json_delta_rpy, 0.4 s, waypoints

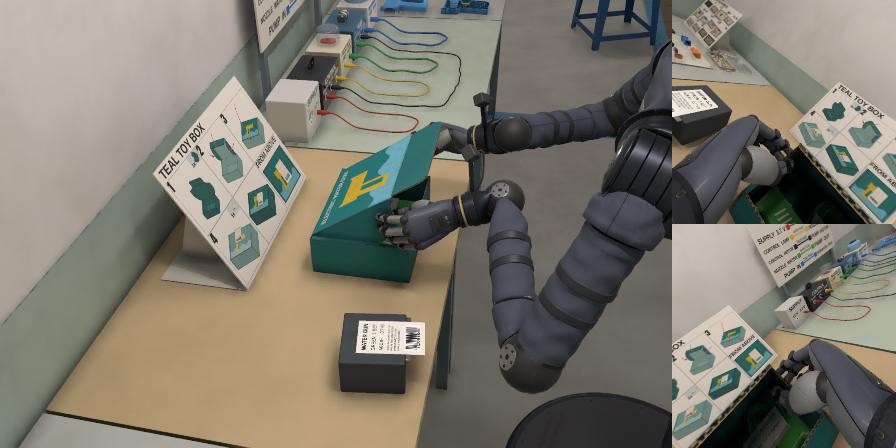R 571 -79 149, 65 65 -40, 71 -71 0, 16, tips 16 34 124, 22 67 128, 4 62 126, -13 56 121, -28 57 109. L 511 150 150, 89 -23 -39, -25 -97 0, 2, tips 16 -41 124, 22 -59 127, 4 -57 126, -12 -51 122, -28 -53 109. Base. Camera 1 1152 966, 43 -68 -59, -87 -49 -6

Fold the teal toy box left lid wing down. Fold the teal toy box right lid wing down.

{"right": {"position": {"x": 2.1, "y": 0.5, "z": -2.1}, "rotation": {"roll": -0.2, "pitch": 0.4, "yaw": 0.1}, "grip": 0.60, "thumb": {"thumb_x": -1.0, "thumb_y": -23.0, "thumb_z": 1.0}, "index": {"index_x": -0.9, "index_y": 16.2, "index_z": -2.5}, "middle": {"middle_x": -0.3, "middle_y": 20.3, "middle_z": -1.8}, "ring": {"ring_x": 0.0, "ring_y": 26.6, "ring_z": 0.9}, "little": {"little_x": 0.3, "little_y": 27.6, "little_z": 0.2}}, "left": {"position": {"x": 1.4, "y": -2.7, "z": -3.9}, "rotation": {"roll": 0.0, "pitch": 0.9, "yaw": -0.9}, "grip": 0.00, "thumb": {"thumb_x": 3.0, "thumb_y": -15.0, "thumb_z": -6.0}, "index": {"index_x": -2.0, "index_y": 12.0, "index_z": -4.0}, "middle": {"middle_x": 0.4, "middle_y": 5.7, "middle_z": -2.2}, "ring": {"ring_x": 0.0, "ring_y": 3.0, "ring_z": -1.0}, "little": {"little_x": 0.1, "little_y": -0.1, "little_z": 0.0}}, "base": {"forward": 0.2, "left": 0.0, "turn_left": 0.0}}
